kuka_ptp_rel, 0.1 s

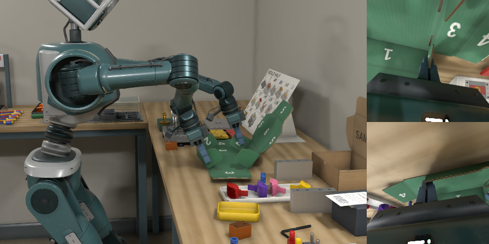R joints 98 16 -120 108 62 -67 108, 459 -43 891, 42 -4 -91, 10 99 0, 2. L joints 83 28 -97 73 73 -64 44, 621 152 900, 34 -3 -94, 10 99 0, 2. Torso joints 415. Base. Camera 207 -1697 1386, 10 97 -21, 99 -10 0

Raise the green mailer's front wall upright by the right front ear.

R: PTP_REL {A1 -1.68, A2 -0.07, A3 2.63, A4 -7.43, A5 11.07, A6 -1.65, A7 -11.35}
R: GRIP(0.1)
L: PTP_REL {A1 -0.05, A2 1.02, A3 -0.22, A4 1.85, A5 -1.36, A6 0.73, A7 1.39}
L: GRIP(0.0)
